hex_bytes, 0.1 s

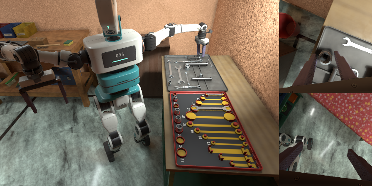R -444 529 596, 0 100 0, -90 0 -43, 128. L 527 752 1470, 13 99 6, 45 0 -90, 50. Base. Camera 787, -3 63 78, 100 5 0

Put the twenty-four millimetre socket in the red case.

8008008008008008000008018027FA800800800EC4800800800
